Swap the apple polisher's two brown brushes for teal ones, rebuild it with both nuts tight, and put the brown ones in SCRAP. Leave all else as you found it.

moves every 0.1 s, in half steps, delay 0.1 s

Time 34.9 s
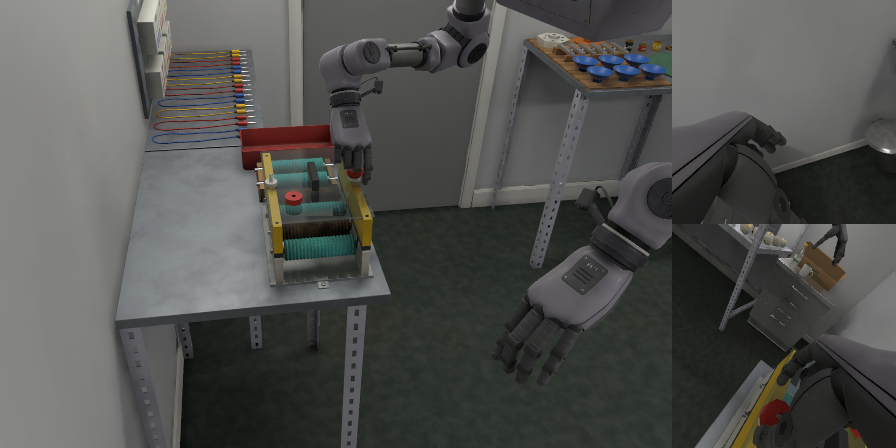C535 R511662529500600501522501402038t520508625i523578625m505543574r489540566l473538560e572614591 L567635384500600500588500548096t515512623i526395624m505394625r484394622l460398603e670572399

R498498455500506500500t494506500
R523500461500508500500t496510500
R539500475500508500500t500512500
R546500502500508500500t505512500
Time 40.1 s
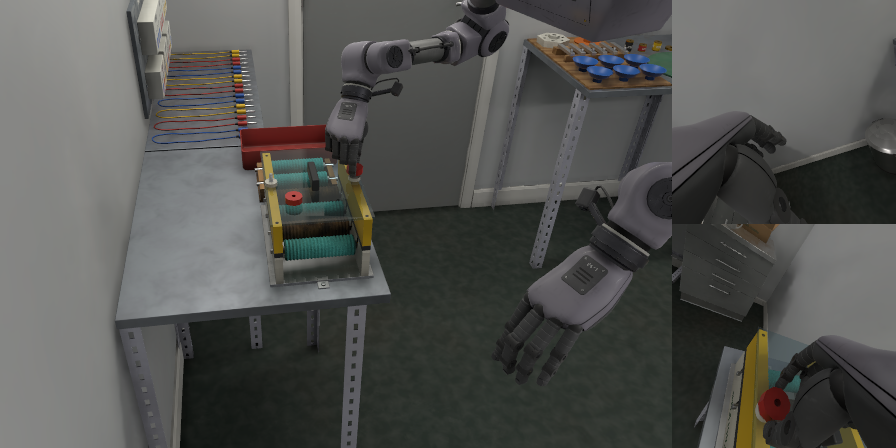C535 R511661534500600500471500404019t515522624i522569625m505543574r489540566l473538560e585607599 L567635384500600500588500548096t515512623i526395624m505394625r484394622l460398603e670572399

Rt500501500i500499500
Rt501505499i500496499l500500499
Rt501510498i499491498m500500497r500500497l500500497
Rt501515496i499487496
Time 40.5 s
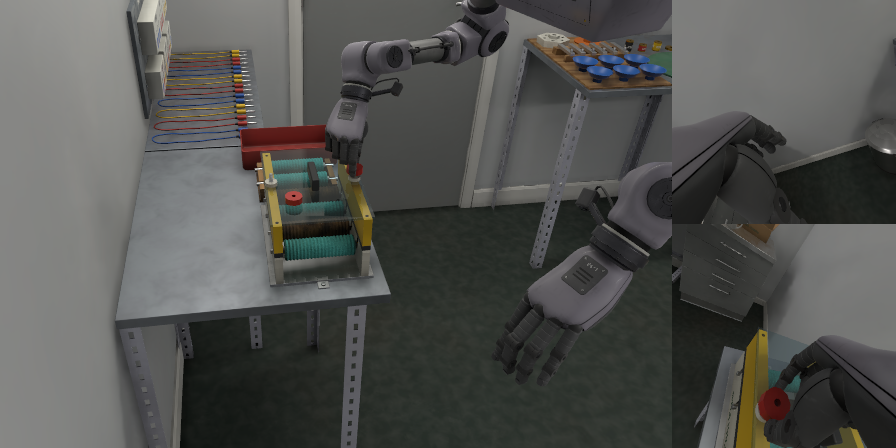C535 R511661534500600500471500404017t515523624i522568625m505543574r489540565l473538559e585607599 L567635384500600500588500548096t515512623i526395624m505394625r484394622l460398603e670572399

Rm500500497r500500497l500500498
Rt502514497i499486496m500500497r500500497l500500498
R500500500m500500497l500500498
Rm500500497r500500497l500500498
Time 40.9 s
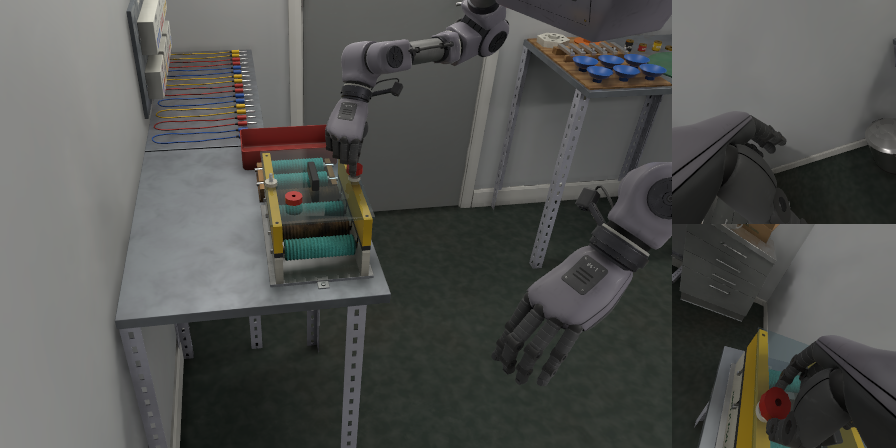C535 R511661534500600500471500404015t514525624i522567625m505543570r489540561l473538556e585607599 L567635384500600500588500548096t515512623i526395624m505394625r484394622l460398603e670572399

Rt503514497m500500497r500501497l500500498
R500500500500494500500
R499500498500468500500m500500497r500501498l500501498
R497500497500436500500
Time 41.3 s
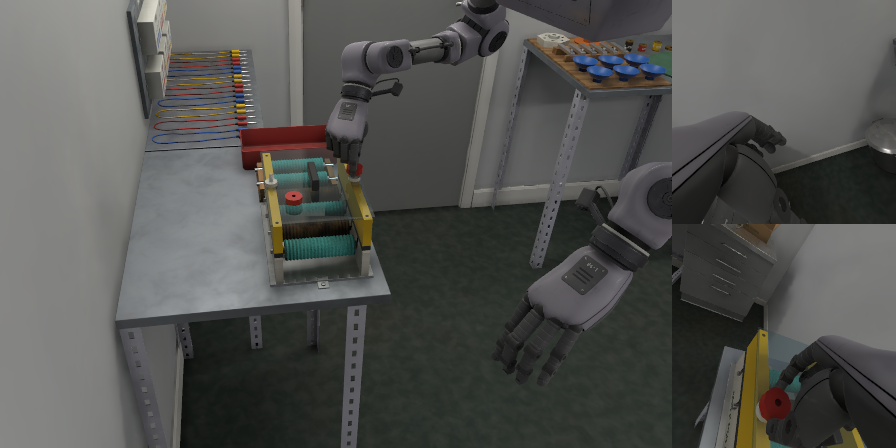C535 R511661534500600500475500403016t514524624i522567625m505543566r488541558l473538553e582607600 L567635384500600500588500548096t515512623i526395624m505394625r484394622l460398603e670572399

R497500497500420500500
R499496498500420500500t504514497m500501498r500501499l500501499
R499486498499448498500
R499476498499480498500
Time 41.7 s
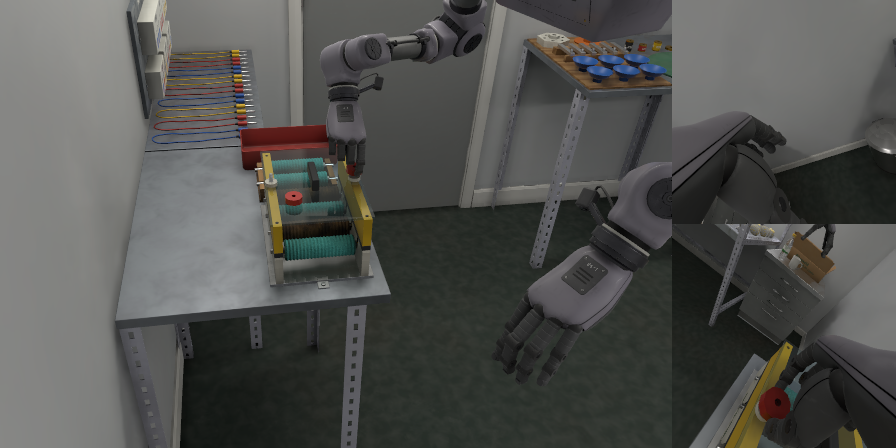C535 R511660533499600500526500403016t515524624i522567625m505544563r488542557l472539552e568609601 L567635383500600500588500548096t515512623i526395624m505394625r484394622l460398603e670572399

R498472492500500500500
R495476483500508500500
R488490462499520498500
R484504446500530500500
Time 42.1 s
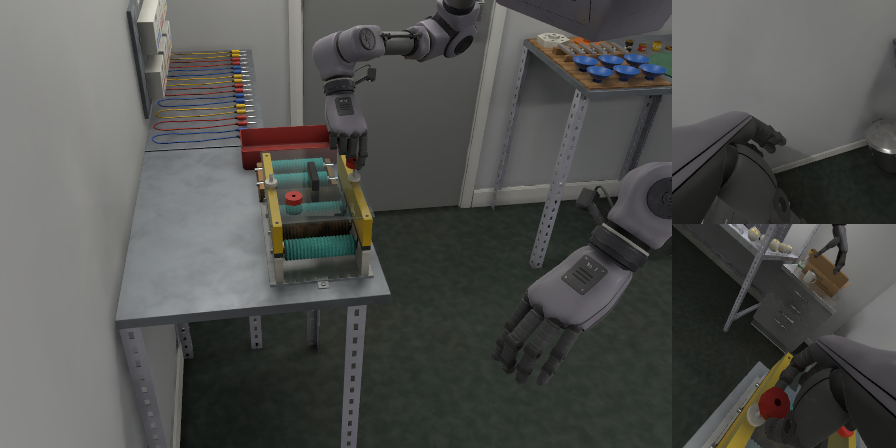C535 R510655531500600500526500403016t515524624i522567625m505544563r488543556l472540552e568611597 L567635384500600500588500548096t515512623i526395624m505394625r484394622l460398603e670572399

R483512434500536500500
R480516433500536500500
R480522441500532500500
R485526450501528502500
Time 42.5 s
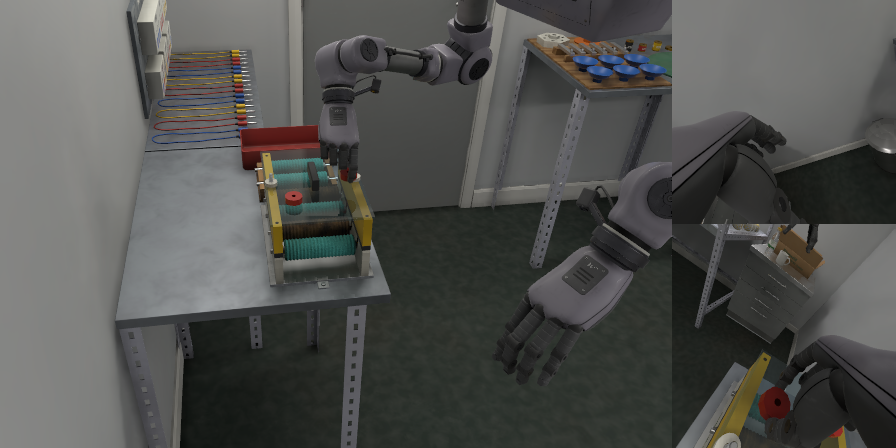C535 R506658518501600500502500400016t515524624i522567625m505544563r488543556l472540552e575619574 L567635383500600500588500548096t515512623i526395624m505394625r484394622l460398603e670572399

R491530467501518502500
R495530483500510500500
R497518497
hold
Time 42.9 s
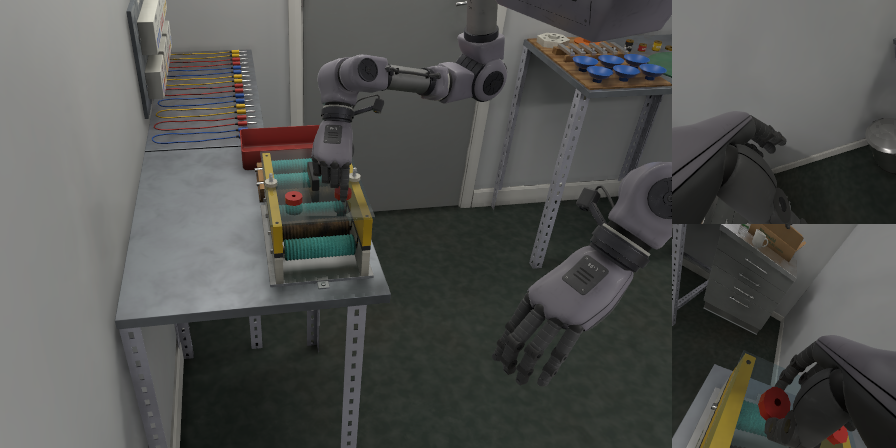C535 R505664512501600500490500400016t515524624i522567625m505544563r488543556l472540552e578620565 L567635384500600500588500548096t515512623i526395624m505394625r484394622l460398603e670572399

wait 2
Rt501507499i500493499
Rt499500500i500499500
Rt500499500i500501500
R500502500
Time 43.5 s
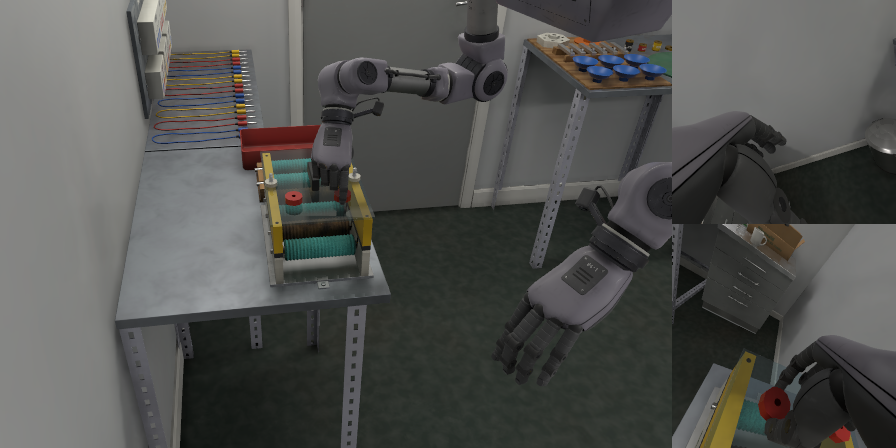C535 R505664512500600500490500400018t514523624i522568626m505544563r488543556l472540552e579620565 L567635384500600500588500548096t515512623i526395624m505394625r484394622l460398603e670572399

Rt501500500i500501500
Rt500499500i500501500
Rt500495500i500505500m500500501
Rt500492500i501509500m500499505r500498505l500499504
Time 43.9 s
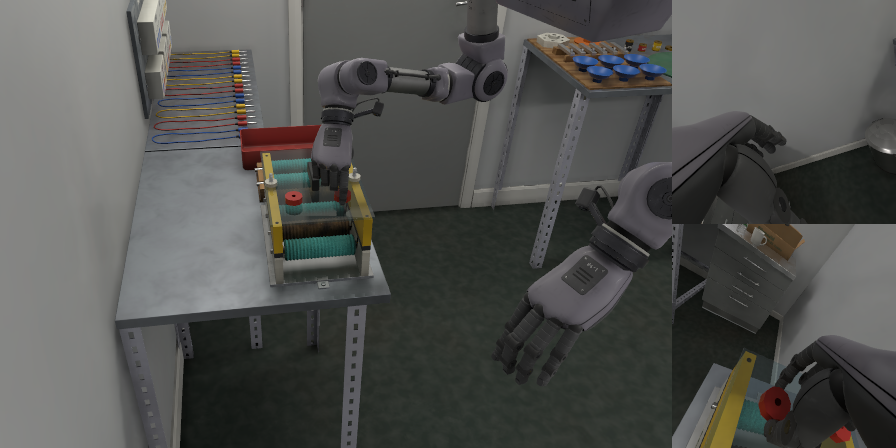C535 R505664512500600500490500400021t515521624i523570626m505544563r488543556l472540552e579620565 L567635384500600500588500548096t515512623i526395624m505394625r484394622l460398603e670572399

Rt500491500i501510500m500498507r500497506
Rm500499507r500498506l500499505
Rm500500506r500500505l500499504
Rm500501504l500499503
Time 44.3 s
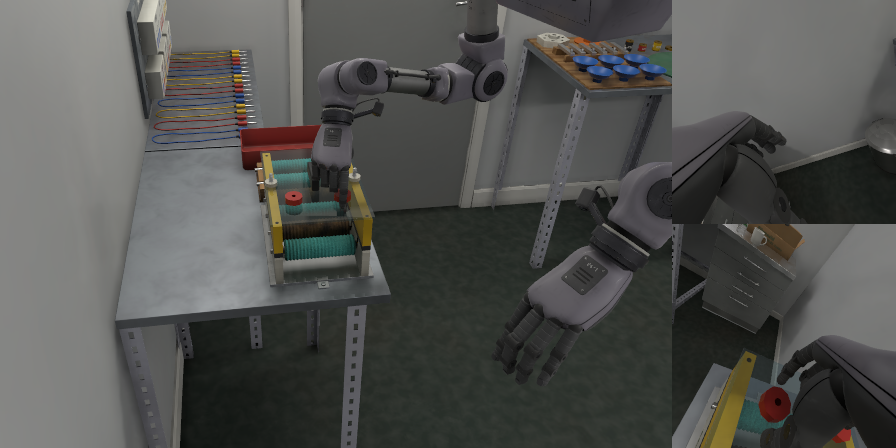C535 R505664512500600500490500400034t515513624i523580626m505543571r489540563l473538557e579620565 L567635384500600500588500548096t515512623i526395624m505394625r484394622l460398603e670572399

hold
Rr500500501l500500501
Rm500500501
hold
R500494500
R500484500
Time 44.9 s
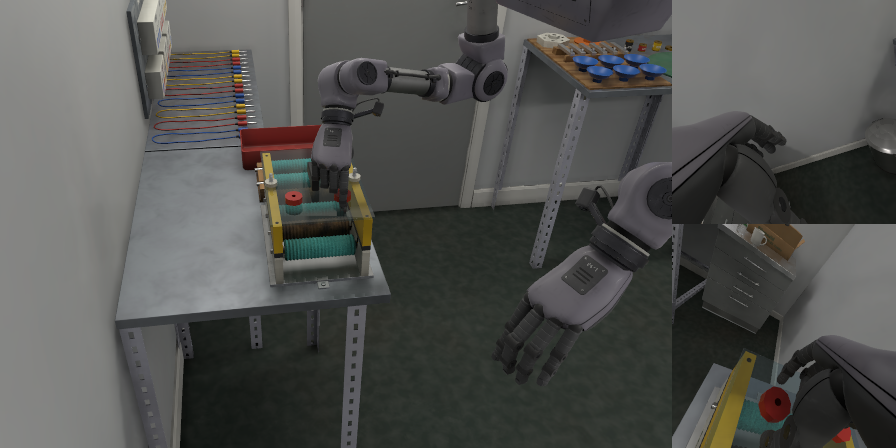C535 R505664512500600500490500400035t515512624i524580626m505543574r489540566l473538559e579620565 L567635384500600500588500548096t515512623i526395624m505394625r484394622l460398603e670572399

R500472500
R500462500
R500462500
R500468500
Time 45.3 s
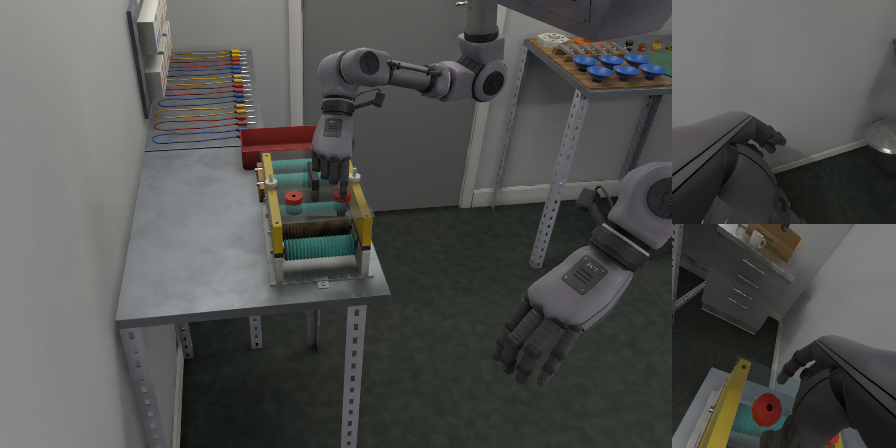C535 R505657512500600500490500400035t515512624i524580626m505543574r489540566l473538559e578620565 L567635384500600500588500548096t515512623i526395624m505394625r484394622l460398603e670572399

R500480500
R500492500
hold
hold
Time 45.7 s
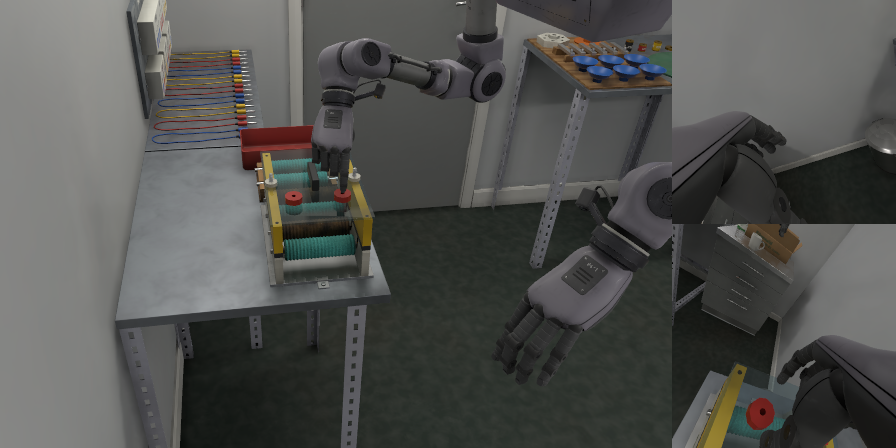C535 R505655512500600500490500400035t515512624i524580626m505543574r489540566l473538559e578621565 L567635384500600500588500548096t515512623i526395624m505394625r484394622l460398603e670572399

hold
Rt500497501i500504501m500500504r500500501
Rt500490501i501512501m500505522r500498514l501498506
Rt500482500i502518500m500528543r500511539l500501527
Rt501481498i502517499m500552543r497547553l496525546
Rt501486497i501511498m500551526r495564539l489557538
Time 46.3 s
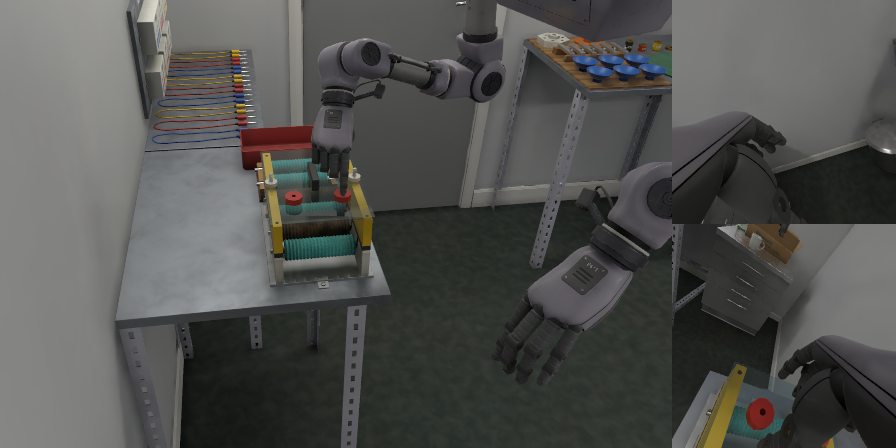C535 R505655512500600500490500400064t514498625i525596626m505558610r489543595l474535578e578621565 L567635384500600500588500548096t515512623i526395624m505394625r484394622l460398603e670572399

Ri501507498m500535507r496547515l488559516
Rt500497499m500517500r498525500
Rr499510498l497515494
Rl499506497
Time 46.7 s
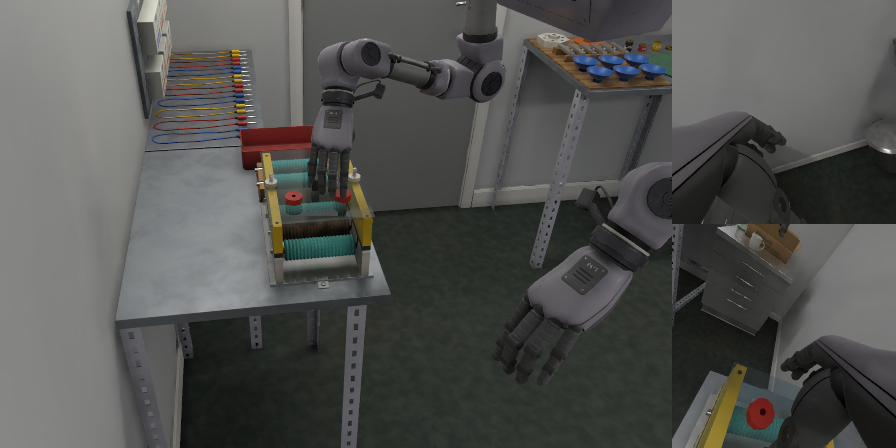C535 R505655512500600500490500400096t515488623i526603625m505604625r484602623l461598605e578621565 L567635384500600500588500548096t515512623i526395624m505394625r484394622l460398603e670572399

Ri500502499m500501500
Rt500509502i500498501m500497501r500497500l501497502
R497498503500506500500t500512501i500495500m500493500r501494500l502492504
R495494505499514498500t500514501i499493500m500490500r501491500l502492504
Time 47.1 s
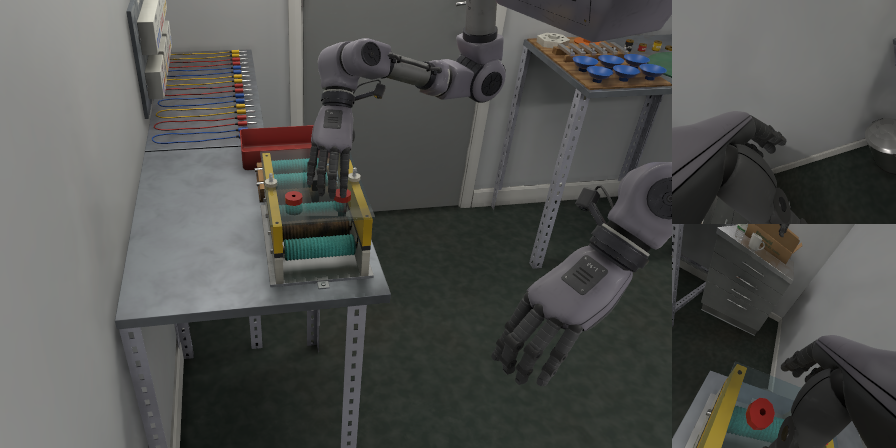C535 R505655512500600500490500401096t515492624i526601626m505604625r484604621l461599605e578621565 L567635384500600500588500548096t515512623i526395624m505394625r484394622l460398603e670572399

R492492508498520499500t500512500i499491499m500489500r501490500l502493503
R490492509498524499500t500511500i499491499m500489500r501489500l502492502
R490492511497526497500t500511500i499490500m500489500r501489500l502491501
R490492511497526497500t500511500i499490500m500489500r501489500l502490500
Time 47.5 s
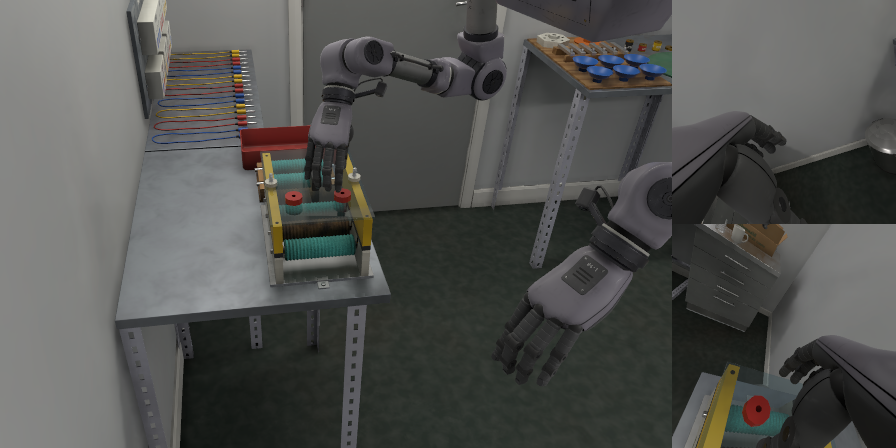C535 R503653514502600498475499403067t515508624i524589625m505590625r485591621l464587609e579620568 L567635384500600500588500548096t515512623i526395624m505394625r484394622l460398603e670572399

R490490511497524497500t500510500i499489500m500489500r501490500l502491500
R490490511497524497500t500503500i499490500m500489500r501490500l501495500
R490492511497526497500t500502500i500495500m500495500r500495500l501496500
R490492511498526499500t500499500i500499500m500500499r500495500
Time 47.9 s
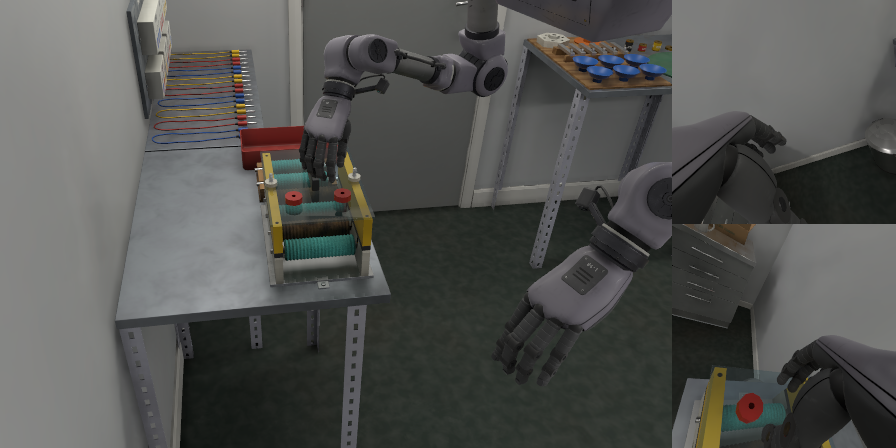C535 R501651516504600495458497409044t515517624i523576625m505576625r486578621l466577609e580619571 L567635384500600500588500548096t515512623i526395624m505394625r484394622l460398603e670572399

R490490509498526499500t500505500i500498500m500500499
R490490509497526497500t499500500i500498500m500498500r500499500
R490492511497526497500t500501500i500499500m500500501r500499500
R491492513497526497500t500506499i500496499m500498500
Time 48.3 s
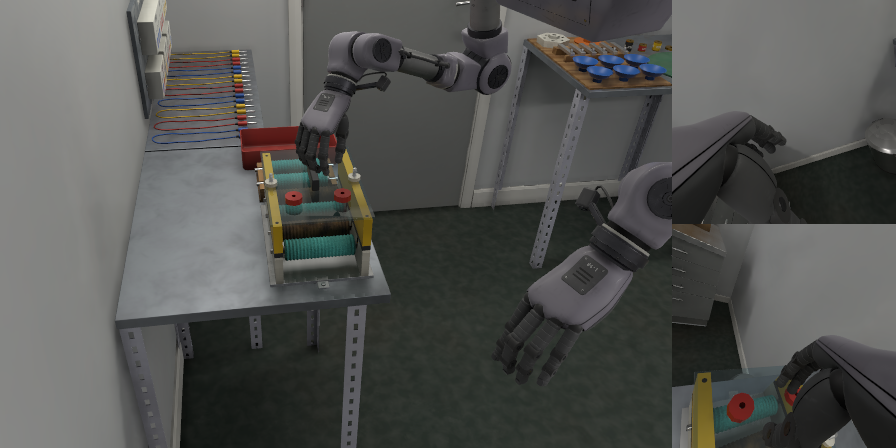C535 R499649518505600492442497419041t515519624i523574625m505576625r487575622l466575609e582619572 L567635384500600500588500548096t515512623i526395624m505394625r484394622l460398603e670572399

R490492511497524497500t500501500i500500501m500499500
R489490511498526499500t500499500i500501500
R490490511499526498500
R492490510499526496500
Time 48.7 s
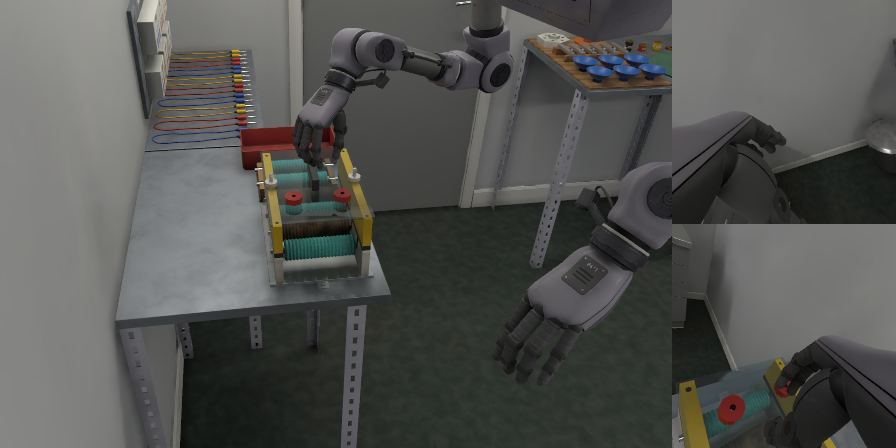C535 R497647520505599490428496431039t515520624i523574625m505575625r487574622l466575609e584618571 L567635384500600500588500548096t515512623i526395624m505394625r484394622l460398603e670572399

R490492509497524497500
R489492511497526497500
R490492511497526497500
R492490510498526499500
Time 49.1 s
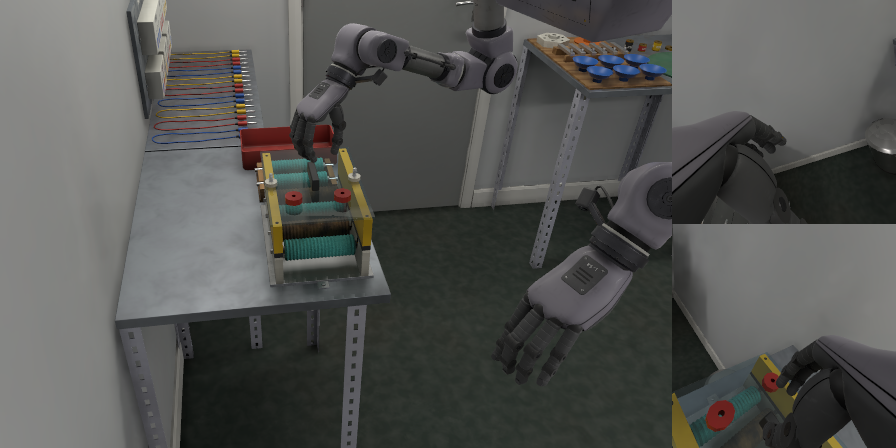C535 R495645522506599487416497445040t515519624i523575625m505575625r487574622l466575609e585618570 L567635384500600500588500548096t515512623i526395624m505394625r484394622l460398603e670572399

R490490511498526499500
R490492511497526497500
R490492511497524497500
R490490511497524497500
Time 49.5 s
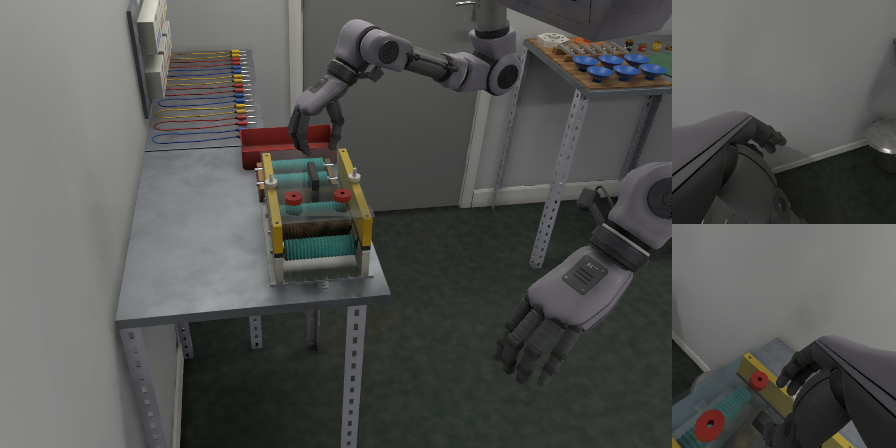C535 R493644524505598483408498462040t515519624i523575625m505575625r487574622l466575609e586618568 L567635384500600500588500548096t515512623i526395624m505394625r484394622l460398603e670572399

R490490509497526497500
R490492509499526498500
R494494508499520498500
R495496505499514498500
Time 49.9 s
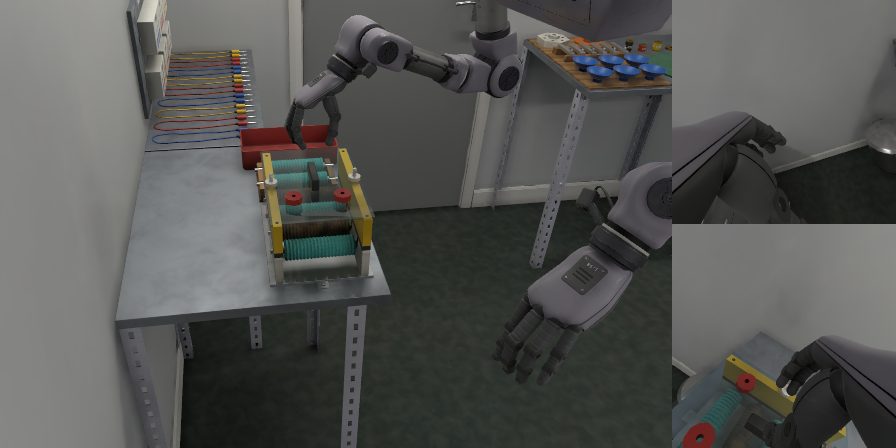C535 R491642526504598481402499478040t515519624i523575625m505575625r487574622l466575609e587619564 L567635384500600500588500548096t515512623i526395624m505394625r484394622l460398603e670572399

hold
hold
hold
hold
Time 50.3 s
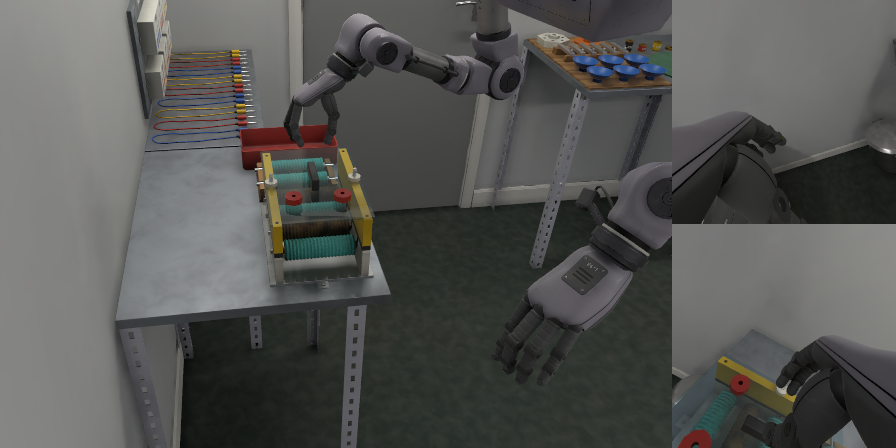C535 R491641527504598481402500483040t515519624i523575625m505575625r487574622l466575609e587619564 L567635384500600500588500548096t515512623i526395624m505394625r484394622l460398603e670572399

R500506500e501506502 L500506500e500506500
R500520500e501520502 L500522500e500522500
R501538502e501536502 L500538500e502546506
R501548502e503544503 L498548501e500568516
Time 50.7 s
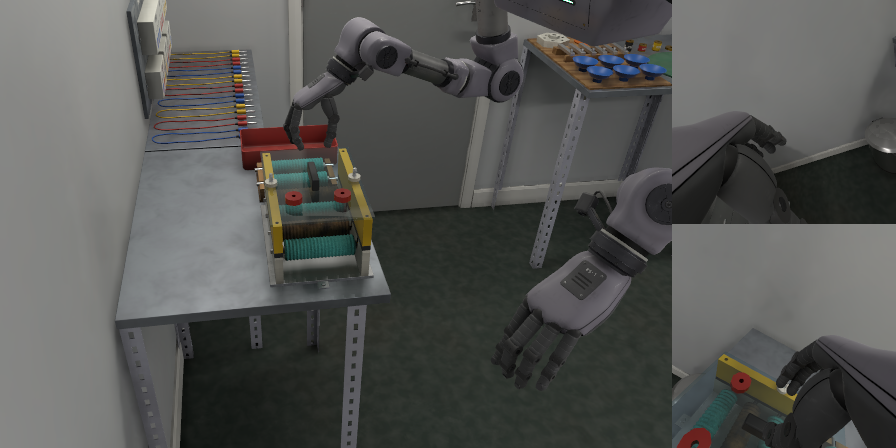C535 R491645527504598481402500482040t515519624i523575625m505575625r487574622l466575609e587622564 L567639383500600500588500547096t515512623i526395624m505394625r484394622l460398603e670576400

R500548500e502544501 L498548501e500566515
R500540500e500544500 L500540500e500536494
R499524498e498534499 L502526499e499504480
hold
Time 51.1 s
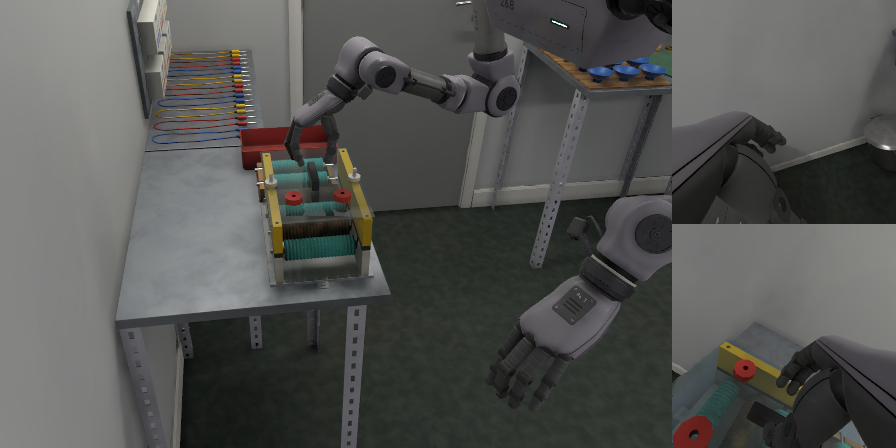C535 R491654527504598481402500482040t515519624i523575625m505575625r487574622l466575609e587631564 L567647384500600500588500548096t515512623i526395624m505394625r484394622l460398603e670585400

R500500500 L498500501
hold
hold
hold
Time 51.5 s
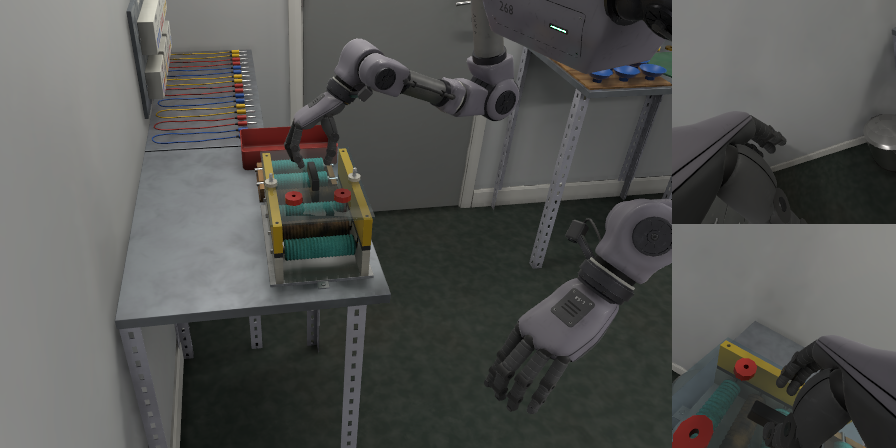C535 R491654527504598481402500482040t515519624i523575625m505575625r487574622l466575609e587631564 L567647384500600500588500547096t515512623i526395624m505394625r484394622l460398603e670585399

R500510500t500503500i500497500m500497500r500497500l501496500
R500522500t500504500i500496500m500495500r500495500l501495500
R500536500t500504500i500496500l501495500
R500542500t500504500i500496500m500495500r500495500l501495500
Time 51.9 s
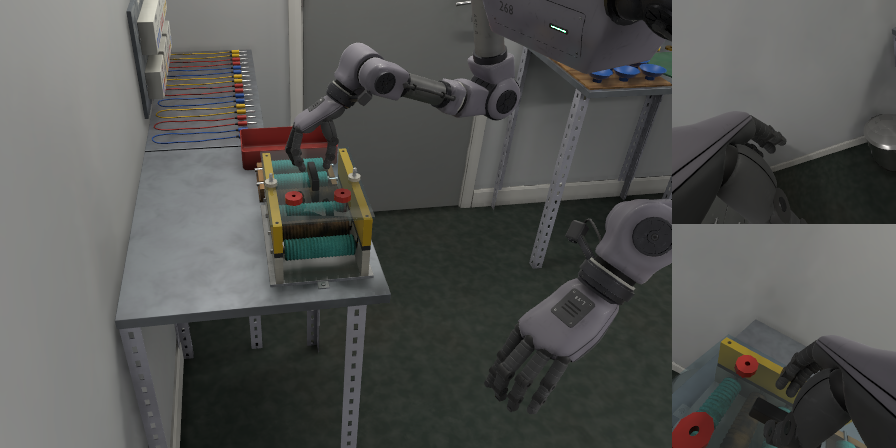C535 R491658527504598481402500482033t515523624i523571625m505570625r487570622l467571609e588631565 L567647384500600500588500548096t515512623i526395624m505394625r484394622l460398603e670585399

R500538500t500503500i500496500m500495500r500495500l501495500
R500526500t500503500i500496500r500495500l501495500
R500514500t500503500i500496500m500495500r500495500l501495500
Rt500504500i500496500m500495500r500495500l501496500
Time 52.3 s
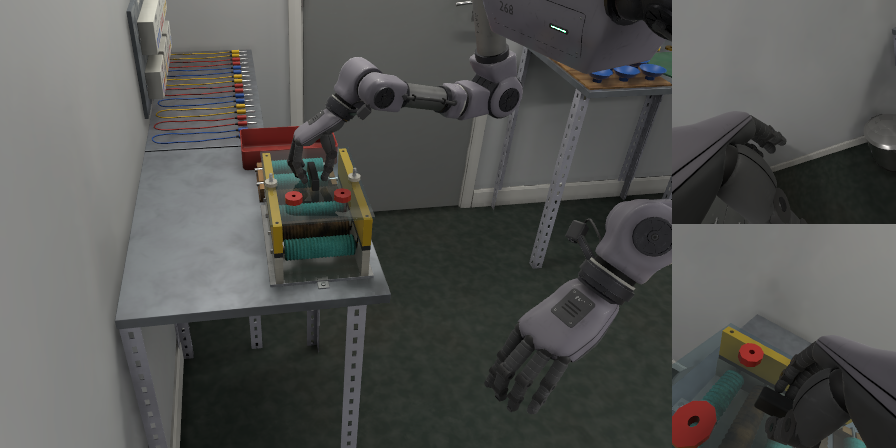C535 R491664527504598481402500482024t515526624i522566625m505565625r488564622l468564609e589630566 L567647384500600500588500548096t515512623i526395624m505394625r484394622l460398603e670585399

Rt500504500i500496500m500495500r500495500l501496500
Rt500504500i500496500m500495500r500495500l501496500
Rt500504500i500496500m500495500r500498500l501495500
Rt500504500i500496500m500501500r500501500l501495500
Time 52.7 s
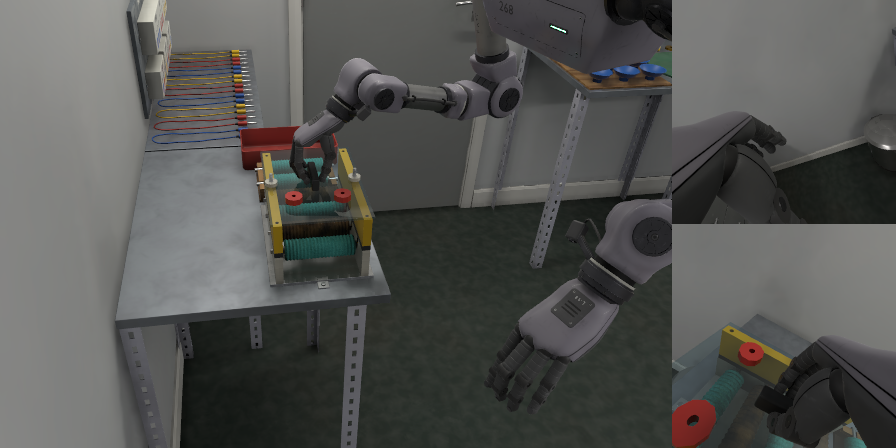C535 R491664527504598481402500482015t515531624i522561625m505560626r488560622l469559609e589630566 L567647384500600500588500548096t515512623i526395624m505394625r484394622l460398603e670585400

Rt500499500i500496500l501495500
Ri500496500m500501500r500501500l500501500
Rt500509498i500497499m500496499r500499499l500498499
Rt502524492i499490496m500492497r500497499l500497499
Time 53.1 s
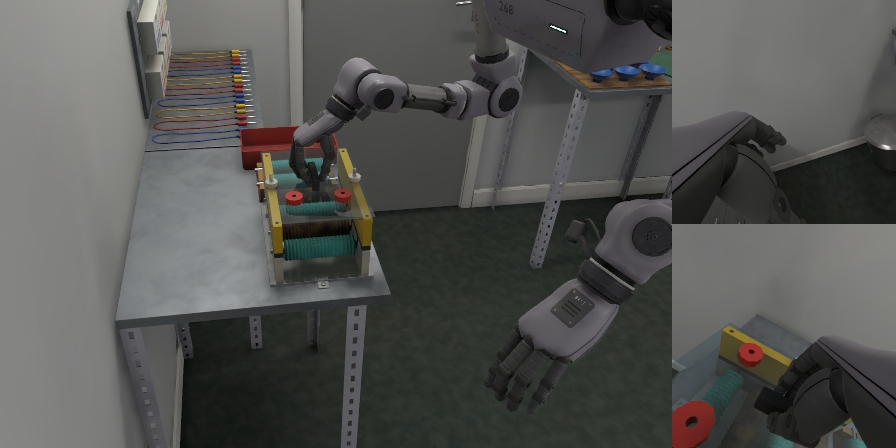C535 R490664527504598481402500482014t515531624i521559626m505560625r488561622l470558609e589630566 L567647384500600500588500548096t515512623i526395624m505394625r484394622l460398603e670585400

Rt504535485i499483493m500490496r500496498l500497499
Rt505536482i498481491m500489495r500496499l500497499
hold
R500498500498500501500t505535483l500497499
R498488501499496502500m500489495r500496499l500497499
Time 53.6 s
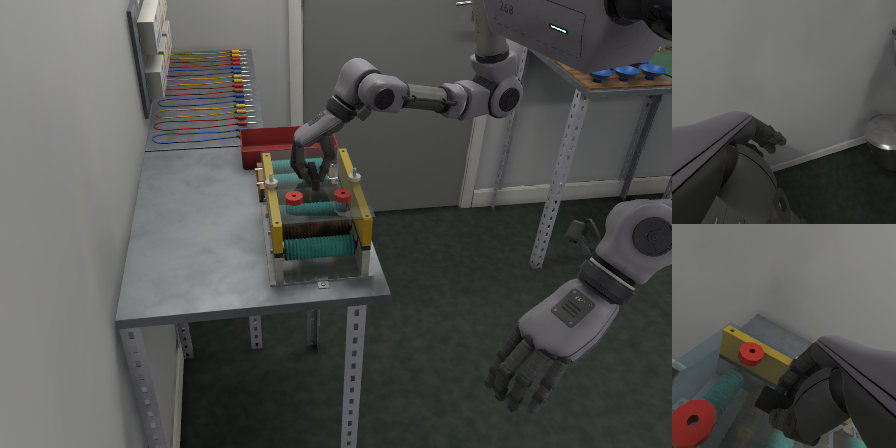C535 R491664527504598480402500482010t515534624i521559625m505559625r488559621l470558609e589630566 L567647384500600500588500548096t515512623i526395624m505394625r484394622l460398603e670585400

R498476501499492502500l500498499
R498462499501492502500
R498454501 L500500500
R498452501i498480491r500496499l499500500
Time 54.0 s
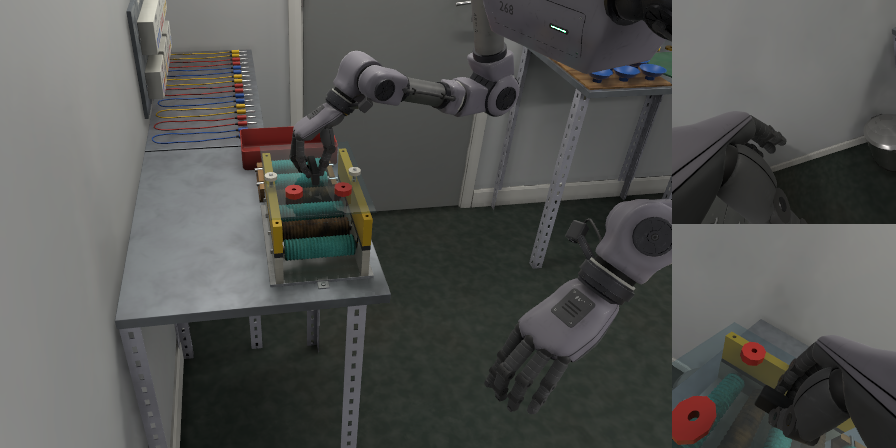C535 R491657527503598481403499477010t515534624i521559625m505559625r488558621l470557608e587631568 L567647384500600500588500548096t515512623i526395624m505394625r484394622l460398603e670585399

R498458501
R498472501
hold
hold
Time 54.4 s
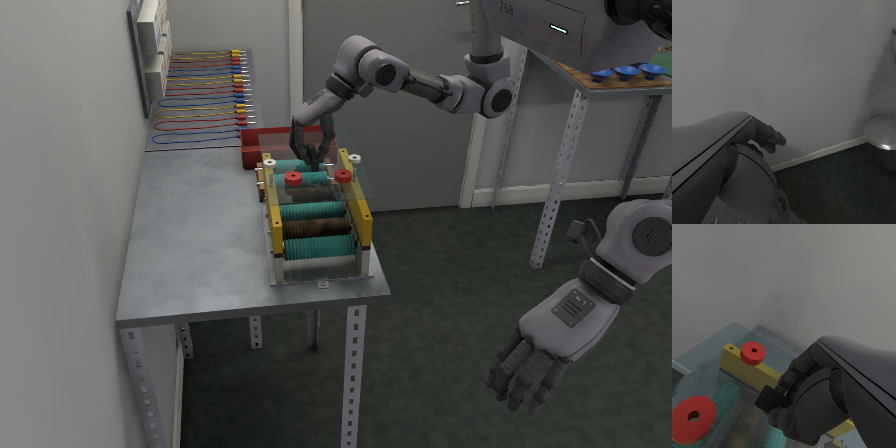C535 R490652527503598481403499477010t515534624i521559625m505559625r488558621l470558609e585631567 L567647384500600500588500548096t515512623i526395624m505394625r484394622l460398603e670584399

hold
R483494492500496500500
R465488484500494500500
R439484473502492499500
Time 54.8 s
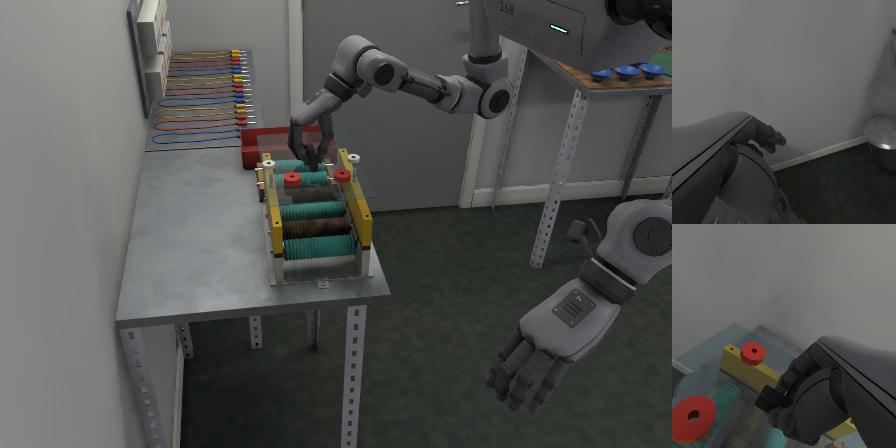C535 R487651525504598480403499475010t515534624i521559625m505559625r488558622l470558609e581632567 L567647384500600500588500548096t515512623i526395624m505394625r484394622l460398603e670584399

R422484465502490499500r500495498l499500500
R406490457502492499500
R397496455
R395504453
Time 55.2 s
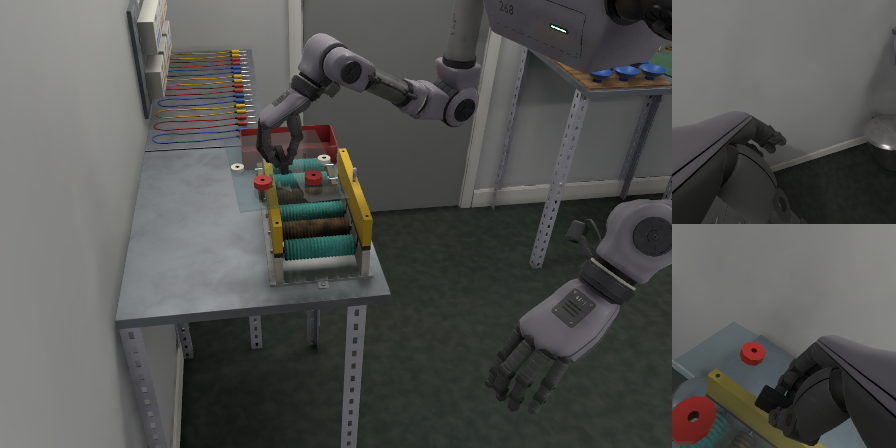C535 R470650517506598482404500470010t515534624i521559625m505559625r488558621l470558609e560635560 L567647384500600500588500548096t515512623i526395624m505394625r484394622l460398603e670584399

R395508453
R395514455501502502500
R398524457
R404540459501504502500
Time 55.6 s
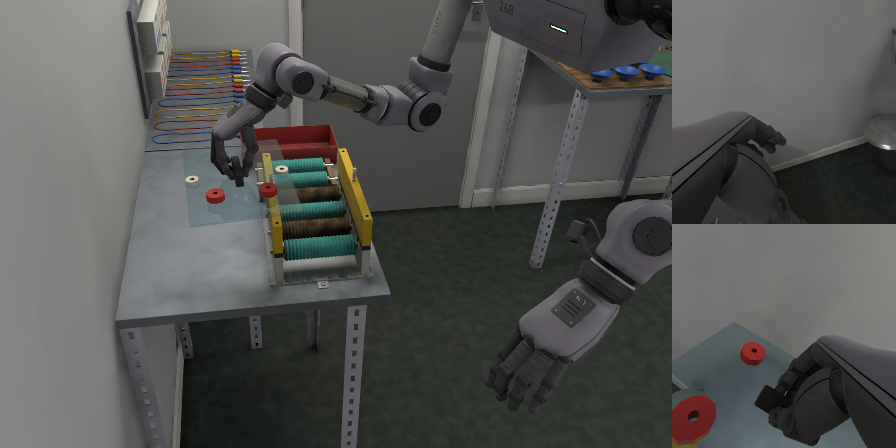C535 R448654508506598482404500471010t515534624i521559625m505559625r488558621l470558609e541632550 L567647384500600500588500548096t515512623i526395624m505394625r484394622l460398603e670584399

R415558467
R435580480501506502500
R450598490499506502500
R469606500499508502500
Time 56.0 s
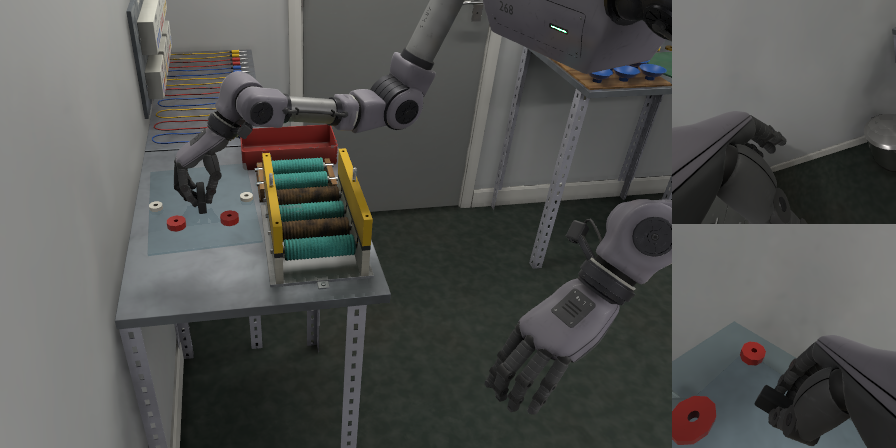C535 R433669503505598482403500474010t515534624i521559625m505559625r488558621l470558609e531628544 L567647384500600500588500548096t515512623i526395624m505394625r484394622l460398603e670584399

R479610506501506502500
R487608506501506502500
R491596504501504502500
R497580503
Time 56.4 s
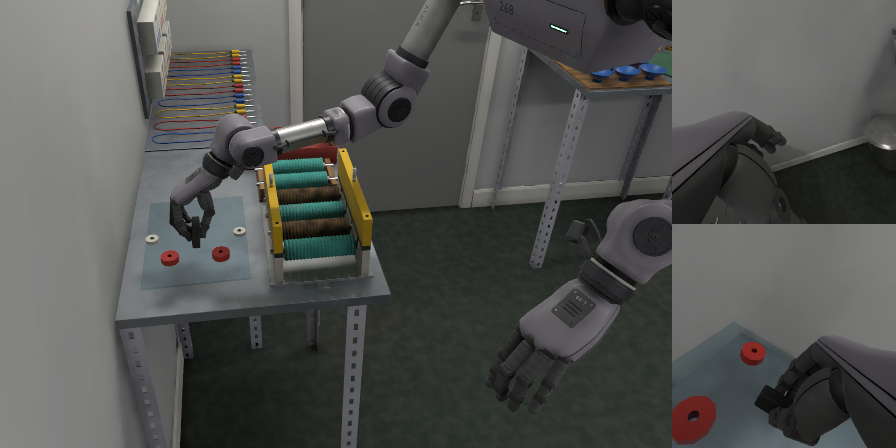C535 R430691504504598482403500478010t515534624i521559625m505559625r488558621l470558609e527625542 L567647384500600500588500548096t515512623i526395624m505394625r484394622l460398603e670584399

R501562502
R502544499
R500530500
R500512500
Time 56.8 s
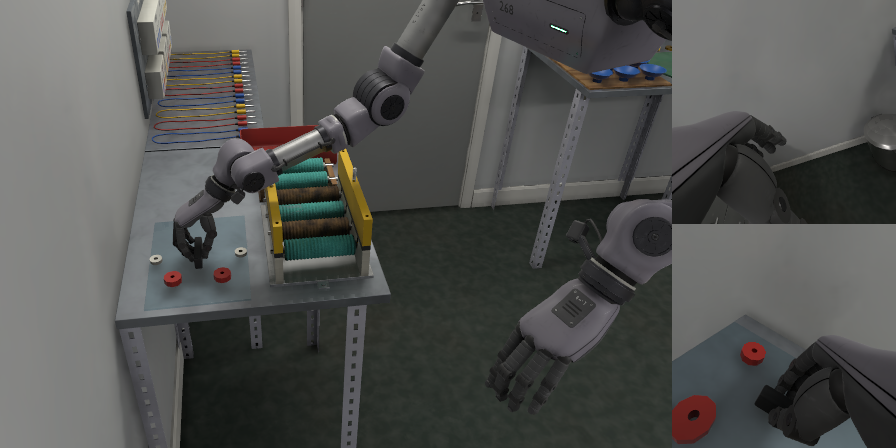C535 R430701504504598482403500478010t515534624i521559625m505559625r488558621l470558609e523623539 L567647384500600500588500548096t515512623i526395624m505394625r484394622l460398603e670584399

R498502501
R500498500
hold
R500500500t504527488i499485494m500492496r500496498
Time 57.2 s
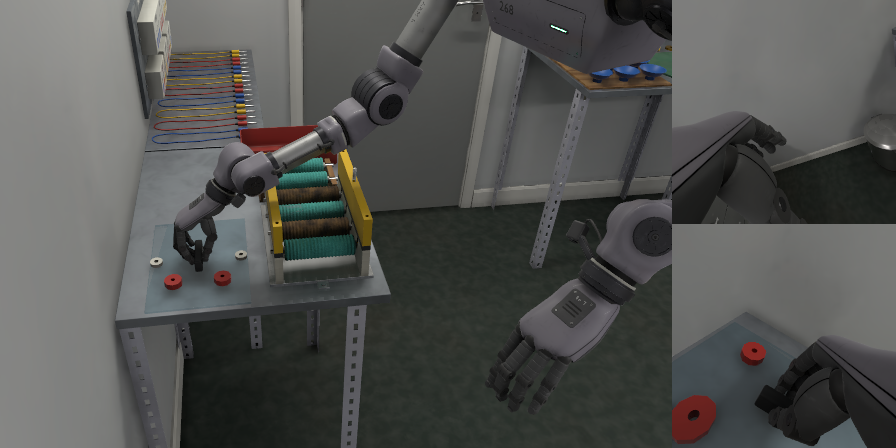C535 R430702504504598482402500478010t515534624i521559625m505559625r488558621l470558609e523623539 L567647384500600500588500548096t515512623i526395624m505394625r484394622l460398603e670584399

Rt501510497i500495498m500497499r500499499
Rt500499500i500501500m500501500r500501500
Rl500501500
Ri500501500m500501500r500501500l500502500
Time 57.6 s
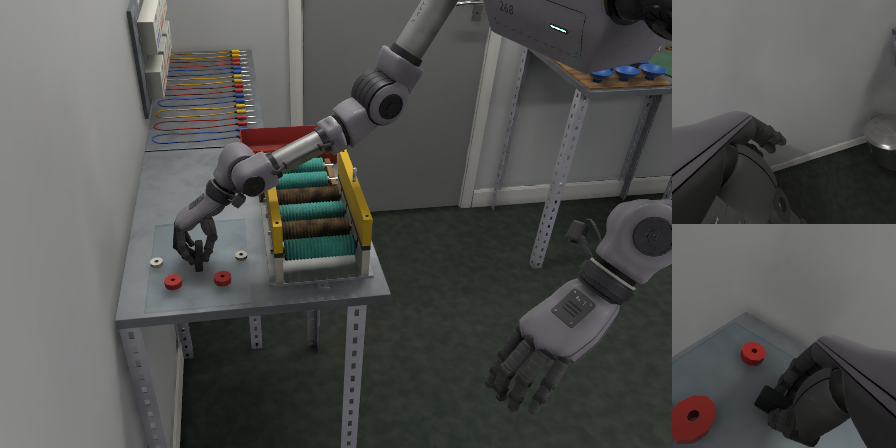C535 R430702504504598482402500478014t515531624i522560625m505560625r488559621l469559609e523623539 L567647384500600500588500548096t515512623i526395624m505394625r484394622l460398603e670584399

R500500500t500500499m500501500r500501500
Rt500498500i500503500m500503500r500503500l499503500
Rt500494500i501506500m500506500r499507500l499507500
Rt500491500i501509500m500509500r499510500l498510501
Rt500490500i501511500m500511500r499511500l498511501
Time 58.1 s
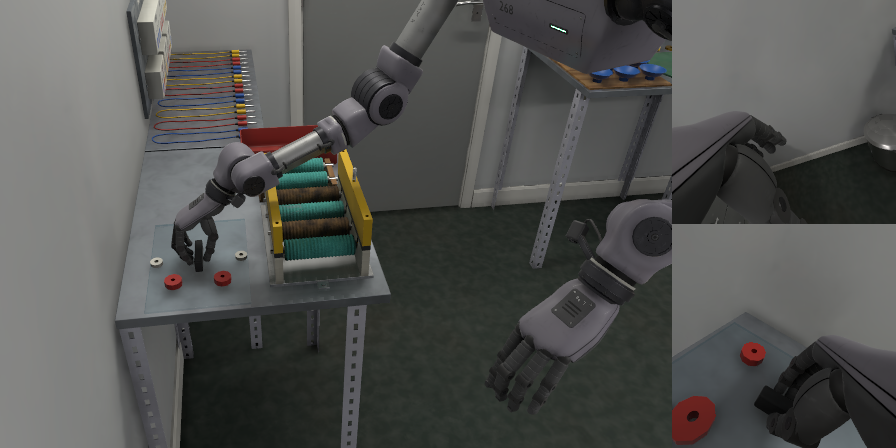C535 R430702504504598482402500478026t515526624i522567625m505566625r488566621l468566609e523623539 L567647384500600500588500548096t515512623i526395624m505394625r484394622l460398603e670584399

R500500500t500491500i501510500m500510500r499510500l498510500
Rt500495500
Rl499504500
hold
